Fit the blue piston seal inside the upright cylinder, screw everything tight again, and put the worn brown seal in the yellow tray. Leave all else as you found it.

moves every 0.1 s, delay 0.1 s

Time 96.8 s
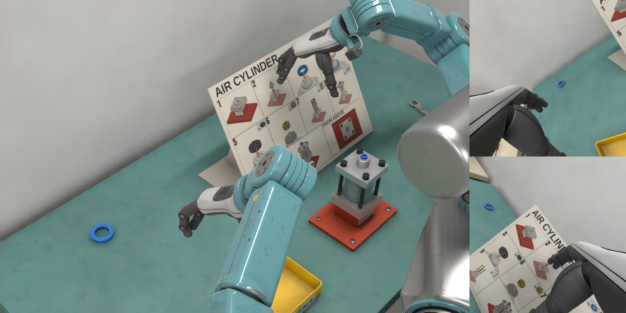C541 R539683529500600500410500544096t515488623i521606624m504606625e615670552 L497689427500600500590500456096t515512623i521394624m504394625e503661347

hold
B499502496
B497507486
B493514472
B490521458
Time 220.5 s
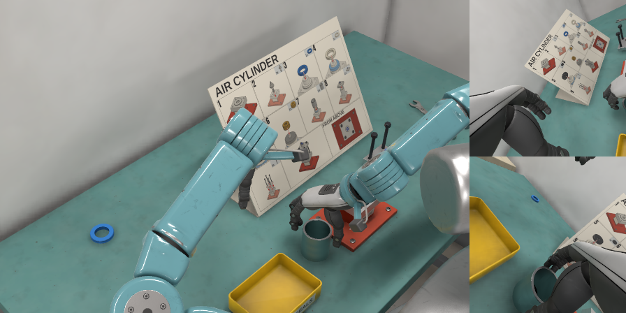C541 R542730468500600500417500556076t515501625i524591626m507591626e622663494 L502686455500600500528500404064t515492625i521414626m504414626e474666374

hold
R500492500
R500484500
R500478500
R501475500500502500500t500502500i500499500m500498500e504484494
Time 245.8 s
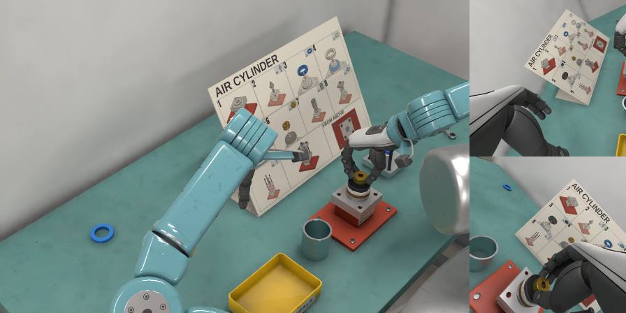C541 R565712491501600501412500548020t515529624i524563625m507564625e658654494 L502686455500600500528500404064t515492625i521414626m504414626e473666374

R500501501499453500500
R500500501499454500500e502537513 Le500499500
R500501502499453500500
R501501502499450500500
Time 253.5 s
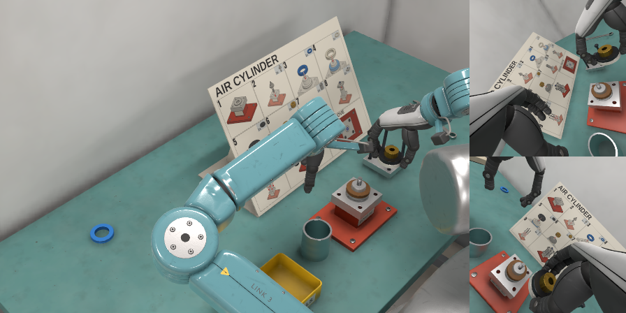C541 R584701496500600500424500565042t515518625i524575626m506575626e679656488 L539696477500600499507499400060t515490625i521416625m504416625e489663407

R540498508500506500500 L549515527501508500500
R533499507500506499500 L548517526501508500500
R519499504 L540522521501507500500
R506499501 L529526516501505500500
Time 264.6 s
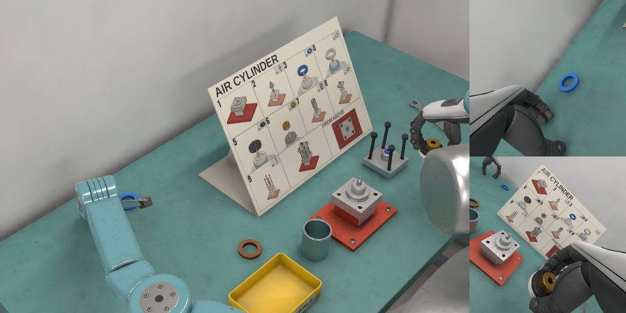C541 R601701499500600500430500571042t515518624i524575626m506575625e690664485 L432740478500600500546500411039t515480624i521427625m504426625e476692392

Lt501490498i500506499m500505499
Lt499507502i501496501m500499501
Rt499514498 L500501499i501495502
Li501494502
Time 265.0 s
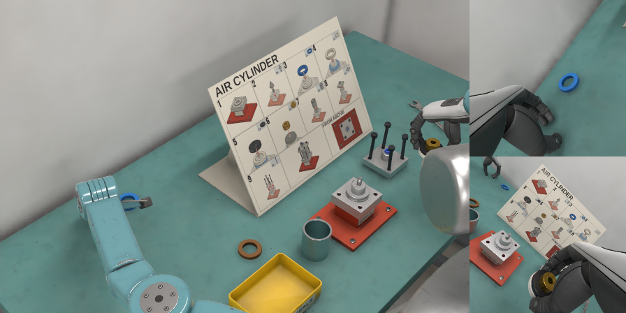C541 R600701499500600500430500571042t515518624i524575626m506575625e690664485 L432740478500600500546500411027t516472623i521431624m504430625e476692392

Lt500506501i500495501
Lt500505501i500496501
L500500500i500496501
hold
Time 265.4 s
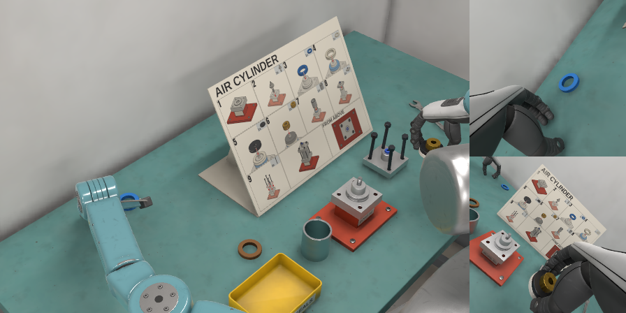C541 R600701499500600500430500571042t514518625i524575626m506575625e690664485 L432740478500600500546500411036t515479625i521427626m504428625e476692392

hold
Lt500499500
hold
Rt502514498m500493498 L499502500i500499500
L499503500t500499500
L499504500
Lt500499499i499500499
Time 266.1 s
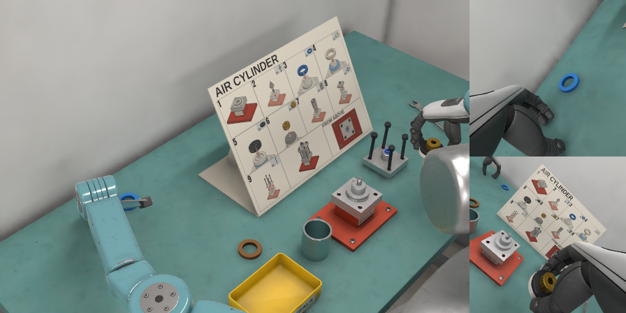C541 R601701499500600500430500571042t515518625i524575626m506575625e690664485 L432740478500600500546500411037t515479625i521427626m504428625e476692392

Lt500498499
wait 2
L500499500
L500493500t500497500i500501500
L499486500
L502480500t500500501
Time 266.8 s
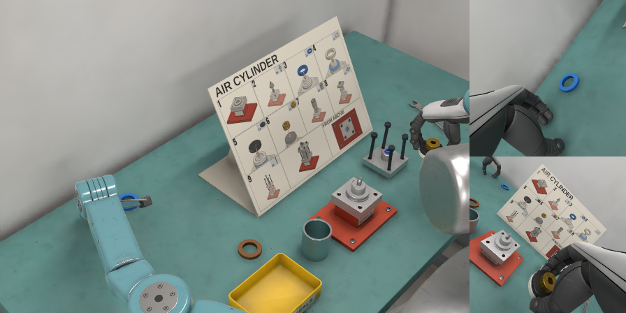C541 R600701499500600500430500571042t515518625i524575626m506575625e690664485 L432738478500600500546500411035t515477624i520427625m504428625e476691392

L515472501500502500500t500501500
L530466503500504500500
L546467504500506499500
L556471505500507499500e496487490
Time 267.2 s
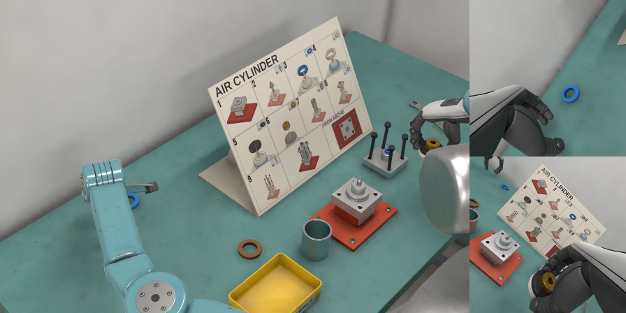C541 R600701499500600500430500571042t515518625i524575626m506575625e690664485 L440726479499600500543500410035t515478624i520428625m504428625e474686388

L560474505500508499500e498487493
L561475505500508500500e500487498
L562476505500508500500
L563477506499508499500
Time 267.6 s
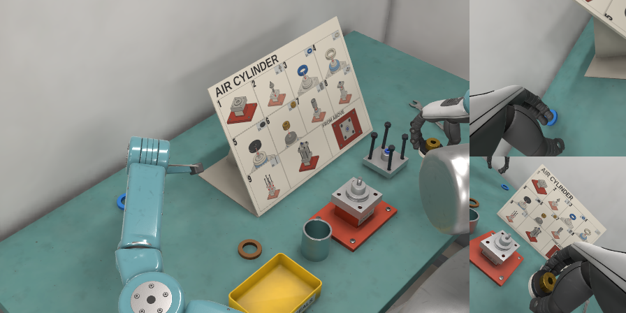C541 R600701499500600500430500571042t515518625i524575626m506575625e690665485 L465715481499600501533501405035t515478624i521428625m504428625e474681387

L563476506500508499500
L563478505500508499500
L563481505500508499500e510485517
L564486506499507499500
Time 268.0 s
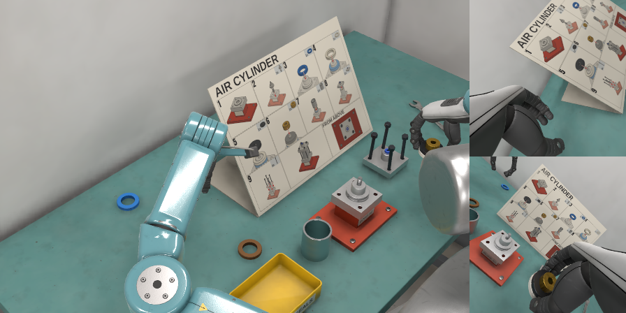C541 R600701499500600500430500571042t515518625i524575626m506575625e690664485 L492706484500600501522501402035t515478624i521428625m504428625e477676393

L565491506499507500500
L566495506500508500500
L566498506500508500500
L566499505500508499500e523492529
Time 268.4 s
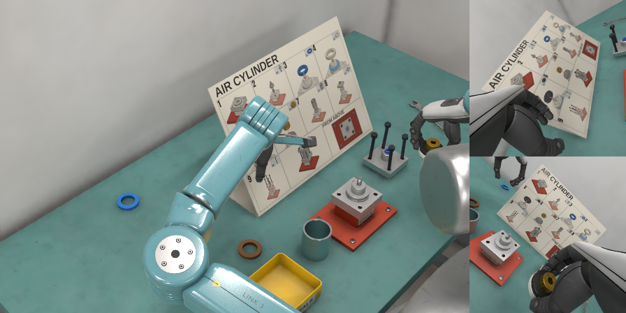C541 R600701499500600500430500571042t515518625i524575626m506575625e690664485 L516703487499600500512500401035t515478624i521428625m504428625e482673402

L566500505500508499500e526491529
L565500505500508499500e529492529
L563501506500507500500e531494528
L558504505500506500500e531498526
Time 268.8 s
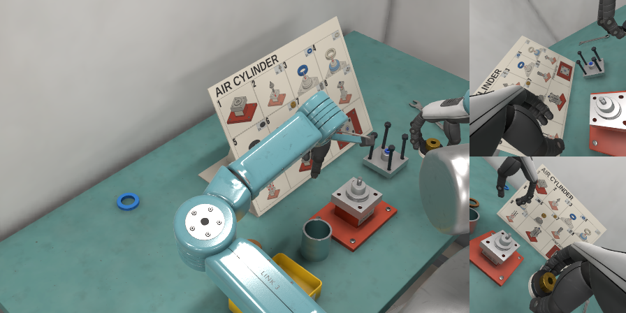C541 R600701499500600500430500571042t515518625i524575626m506575625e690664485 L547702490500600500500500400035t515478624i521428625m504428625e496669417

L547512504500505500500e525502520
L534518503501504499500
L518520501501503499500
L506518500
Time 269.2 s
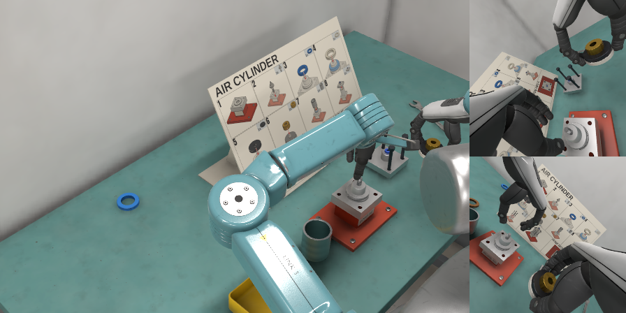C541 R600701499500600500430500571042t515518625i524575626m506575625e690664485 L564707491500600500494500400035t515478624i521428625m504428625e504670424

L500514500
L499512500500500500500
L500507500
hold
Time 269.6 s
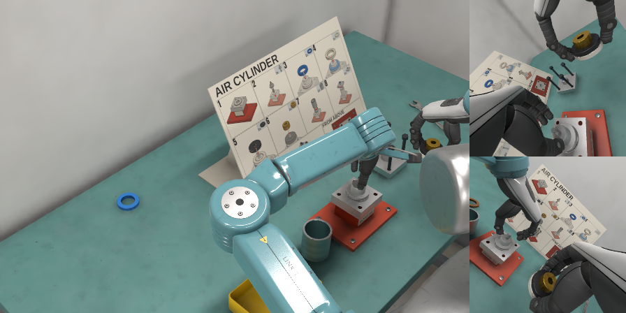C541 R600701499500600500430500571042t515518625i524575626m506575625e690664485 L565714492500600500492500400035t515478624i521428625m504428625e503674424

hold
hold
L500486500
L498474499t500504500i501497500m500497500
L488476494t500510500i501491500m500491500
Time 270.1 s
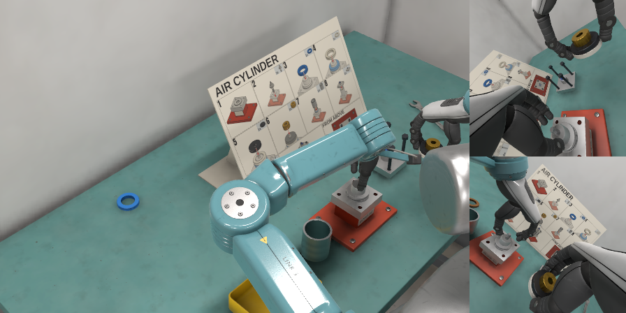C541 R600701499500600500430500571042t515518625i524575626m506575625e690664485 L565710492500600500492500400036t515478624i521428625m504428625e504671424

L474487490500501500500t500514500i500486500m500487500
L461502485500502500500e468504476
L454514482499502500500e463510470
L451522480499502500500e462517466
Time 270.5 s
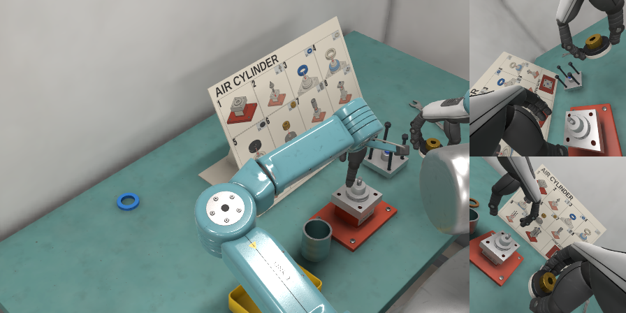C541 R600701499500600500430500571042t515518625i524575626m506575625e690664485 L553707487500600501490501400062t515491624i521414625m504415625e492672415

L451524480500503500500e464520463
L451524480500503500500e468520461
L451523480499502500500e472518459
L454522481499502500500e477516460
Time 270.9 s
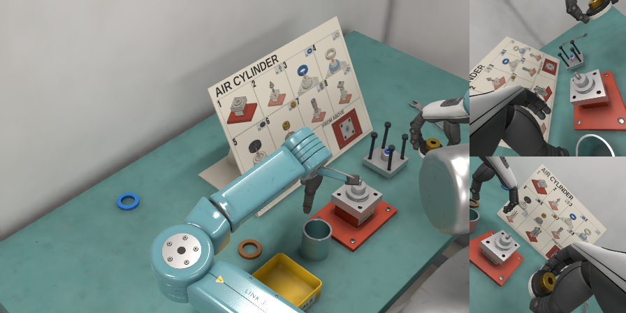C541 R600701499500600500430500571042t515518625i524575626m506575625e690664485 L533717478500600501487501401064t515492624i521414625m504414625e479681398

L458520483499502500500
L463518485500502500500
L469515487500502500500
L474512489
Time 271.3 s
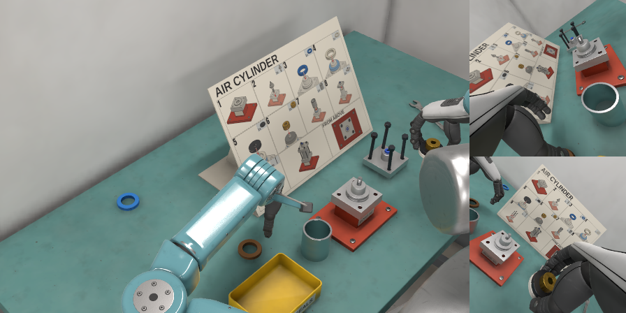C541 R600701499500600500430500571042t515518625i524575626m506575625e690664485 L516725471500600500484500401064t515492624i521414625m504414625e473686384

L480509492
L488505496
hold
L500500500500501501500
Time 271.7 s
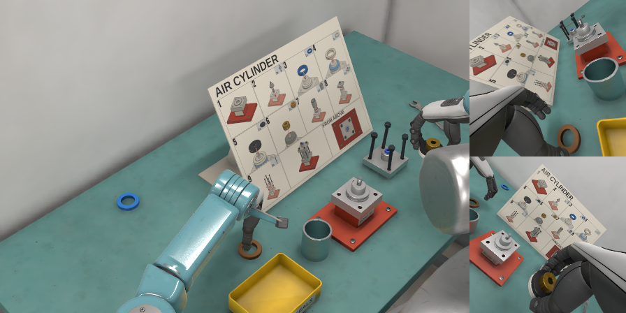C541 R600701499500600500430500571042t515518625i524575626m506575625e690664485 L509728468501600500483500401064t515492624i521414625m504414625e471688379

hold
L500500500500500500500
L501506500t500499500i500501500
L502517500
